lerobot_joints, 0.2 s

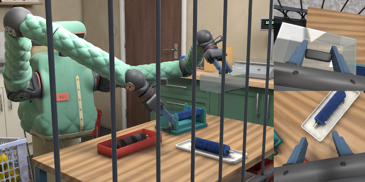R joints 131 11 -136 92 -18 21 -35, 859 154 127, 28 62 -73, 91 -42 -1, 56. L joints 62 91 -34 118 -103 79 36, 655 617 252, 68 11 -72, 16 -99 0, 52. Torso joints 462. Base. Camera 2033 -665 522, -85 49 -20, 50 87 -1
{"right_j1.pos": 130.9, "right_j2.pos": 10.8, "right_j3.pos": -135.9, "right_j4.pos": 91.9, "right_j5.pos": -17.7, "right_j6.pos": 21.1, "right_j7.pos": -35.3, "right_grip.pos": 51, "left_j1.pos": 62.0, "left_j2.pos": 90.8, "left_j3.pos": -33.8, "left_j4.pos": 117.7, "left_j5.pos": -102.8, "left_j6.pos": 79.1, "left_j7.pos": 35.9, "left_grip.pos": 47, "t1.pos": 462.5, "forward.pos": 0.0, "left.pos": 0.0, "turn_left.pos": 0.0}

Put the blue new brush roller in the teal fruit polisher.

{"right_j1.pos": 133.5, "right_j2.pos": 3.7, "right_j3.pos": -141.3, "right_j4.pos": 89.4, "right_j5.pos": -14.7, "right_j6.pos": 16.1, "right_j7.pos": -26.3, "right_grip.pos": 55, "left_j1.pos": 62.1, "left_j2.pos": 90.8, "left_j3.pos": -33.7, "left_j4.pos": 117.8, "left_j5.pos": -102.8, "left_j6.pos": 79.2, "left_j7.pos": 35.9, "left_grip.pos": 38, "t1.pos": 462.5, "forward.pos": 0.0, "left.pos": 0.0, "turn_left.pos": 0.0}
